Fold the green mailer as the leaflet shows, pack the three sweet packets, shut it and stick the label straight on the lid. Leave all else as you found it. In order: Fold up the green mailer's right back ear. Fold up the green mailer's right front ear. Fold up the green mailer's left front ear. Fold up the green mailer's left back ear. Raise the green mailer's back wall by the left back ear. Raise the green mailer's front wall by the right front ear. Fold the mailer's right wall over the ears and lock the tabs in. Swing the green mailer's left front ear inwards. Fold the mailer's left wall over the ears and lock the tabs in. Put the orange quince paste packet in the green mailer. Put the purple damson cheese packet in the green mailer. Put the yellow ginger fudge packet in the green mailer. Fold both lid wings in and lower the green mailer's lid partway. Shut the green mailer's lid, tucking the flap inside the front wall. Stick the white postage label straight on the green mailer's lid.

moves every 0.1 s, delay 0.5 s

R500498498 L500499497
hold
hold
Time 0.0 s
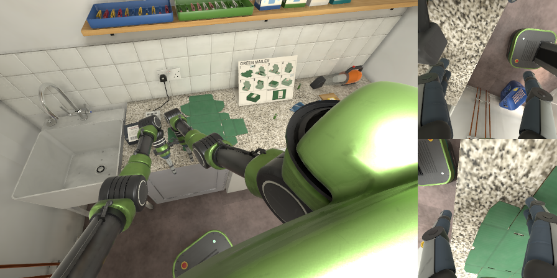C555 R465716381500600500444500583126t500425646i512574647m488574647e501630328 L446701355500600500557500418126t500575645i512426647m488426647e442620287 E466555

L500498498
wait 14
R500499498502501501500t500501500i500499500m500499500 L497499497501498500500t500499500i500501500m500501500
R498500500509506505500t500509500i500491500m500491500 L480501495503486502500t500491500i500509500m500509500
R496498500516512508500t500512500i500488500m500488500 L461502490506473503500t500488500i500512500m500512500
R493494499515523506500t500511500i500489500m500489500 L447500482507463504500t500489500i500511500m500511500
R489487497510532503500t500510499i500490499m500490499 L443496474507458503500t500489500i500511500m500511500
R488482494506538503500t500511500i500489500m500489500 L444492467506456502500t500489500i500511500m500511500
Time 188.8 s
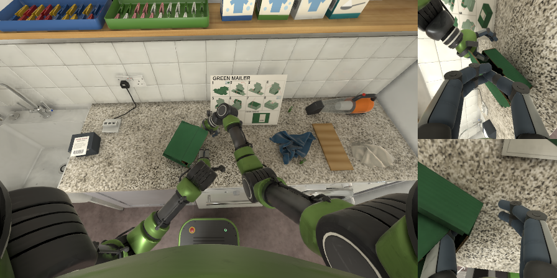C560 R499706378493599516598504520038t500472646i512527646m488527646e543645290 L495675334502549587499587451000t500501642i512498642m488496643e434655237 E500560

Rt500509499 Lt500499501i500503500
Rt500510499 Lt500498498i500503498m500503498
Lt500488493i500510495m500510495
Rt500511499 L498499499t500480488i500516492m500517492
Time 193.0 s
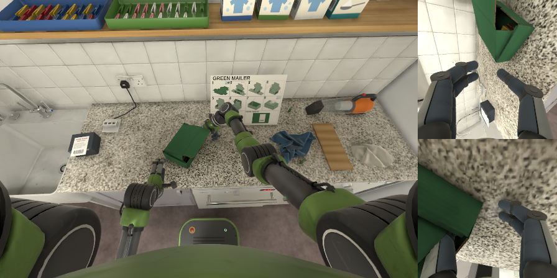C560 R499718380485599494597516516037t500473645i512527646m488527646e541633308 L449676319501549587499587451032t500526646i512476647m488476647e437639193 E500560

R507497498502493500500t500504499
R515496496502495500500
R523496493501498501500 L501499498
R528496490500500502500
R532497485500502502500t500503499
R535497480500505502500t500502500
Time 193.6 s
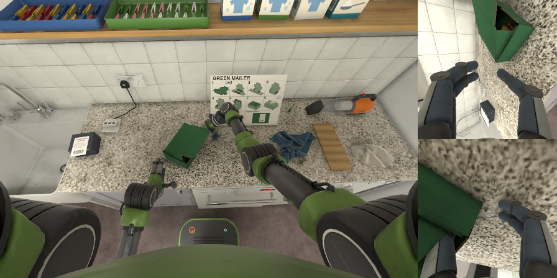C560 R499718379485599494597516519038t500472645i512527646m488527646e542632308 L449677319501549587499587451032t500526646i512476647m488476647e438639193 E500560

R537497475500508503500t500501500
R536497471500510503500t500499500
R533497467501511503500
R529497463501511502500t500498500
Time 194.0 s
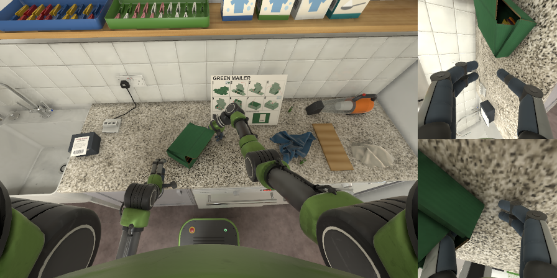C560 R506717377483598495596518522036t500474645i512527646m488527646e545636304 L449676319501549587499587451032t500526646i512476647m488476647e438639193 E500560

R525497459501512503500t500498500
R521497456501513503500t500498501
R516497455501513503500
R512497458502511502500
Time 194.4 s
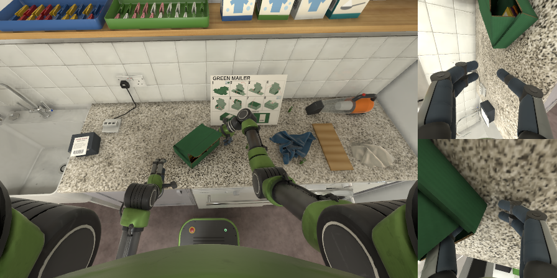C560 R518716370479598497597521514036t500474645i512527646m488527646e551645292 L449676319501549587499587451032t500526646i512476647m488476647e437639193 E500560

R508498461502511502500
R505499464501513501500
R503499468500514500500
R501499477500511500500
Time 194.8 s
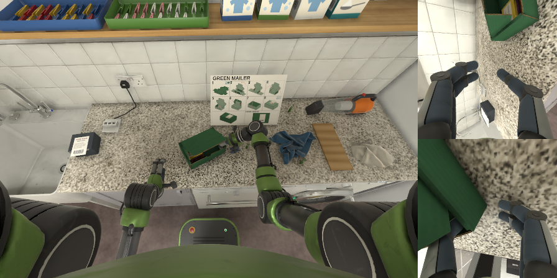C560 R526715357476597501597524500039t500471645i512527646m488527646e555652273 L449676319501549587499587451032t500526646i512476647m488476647e437639193 E500560

R500499485500507500500
R500500493
Rt500501499
hold
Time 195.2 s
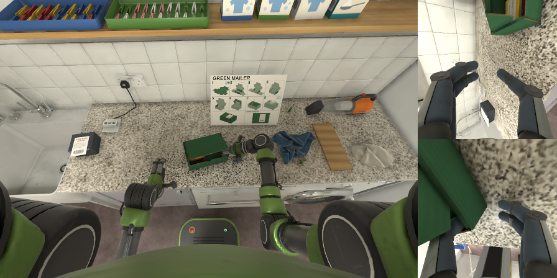C560 R528715345475597506596526487040t500470646i512527646m488527646e555656255 L449676319501549587499587451032t500526646i512476647m488476647e437639194 E500560

hold
hold
hold
hold
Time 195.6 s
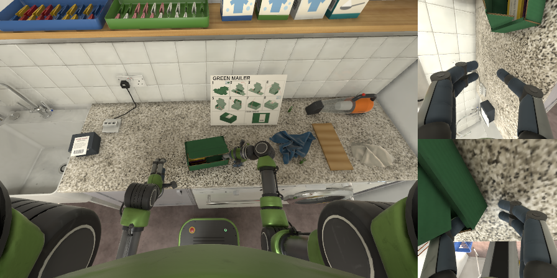C560 R529715340475597508594526479039t500471646i512527646m488527646e555656247 L449676319501549587499587451032t500526646i512476647m488476647e437639194 E500560

hold
R500500500
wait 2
L504503498499495492500t500507500i500493500m500492500
L509506497498490484500t500515500i500485500m500484500
Rt500500501 L512509495497487479500t500523500i500477500m500477500
L514510495497485477500t500523500i500477500m500477500
L514510494497485476500
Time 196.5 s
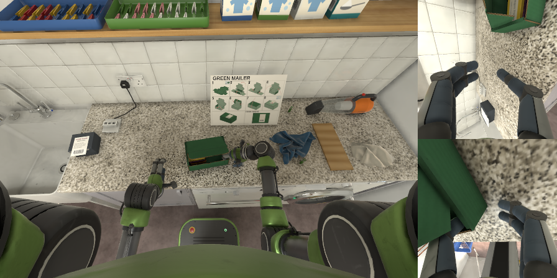C560 R529715340475597508594526479039t500471645i512527646m488527646e555656246 L449676319501549587499587451032t500526646i512476647m488476647e437639194 E500560

L514510494497485476500m500491499
L514510494497485476500
L514510495497485476500
L514510495497485476500
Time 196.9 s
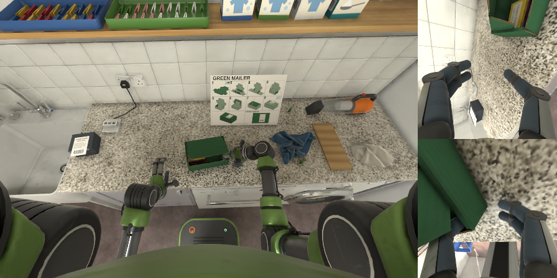C560 R529715340475597508594526479039t500471645i512527646m488527646e555656246 L451678318500551586519585450066t500542646i512459647m488460647e438639194 E500560

L513510495497485475500
L513510495497485475500
L514510495497485476500
L514510495497485476500
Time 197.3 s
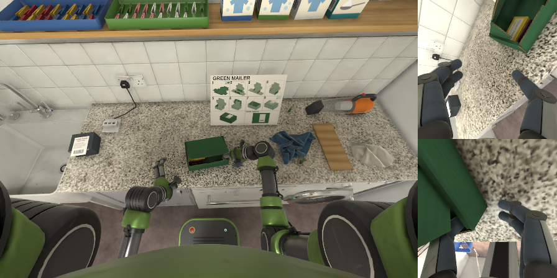C560 R529715340475597508594526479039t500471646i512527646m488527646e555656246 L456682316499554584549574453089t500554646i512448647m488448647e438638192 E500560

L514511495497485476500
L513511496497485476500
L513511496497485476500
L513511497497485476500
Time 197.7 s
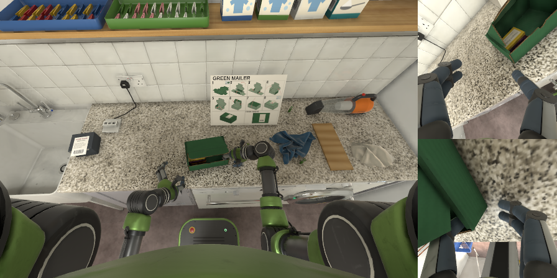C560 R529715340475597508594526479039t500471646i512527646m488527646e555656246 L460685315500557582575555462089t500554646i512448647m488447646e438637191 E500560

L513511497497484476500
L513512499497484476500
L512513503497485477500
L508516514498488480500
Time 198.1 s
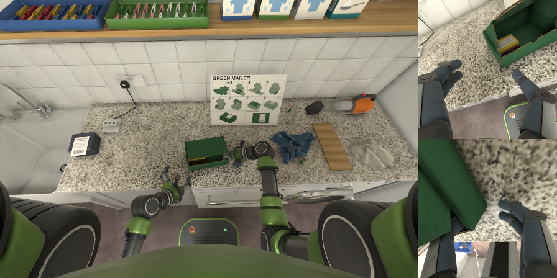C560 R529715340475597508594526479039t500471646i512527646m488527646e555656247 L465689314501560580592531475089t500554646i512448647m488447646e437636189 E500560

L504518527498491485500
L499518542499494491500
L495517551
Rt500500499 L493520553
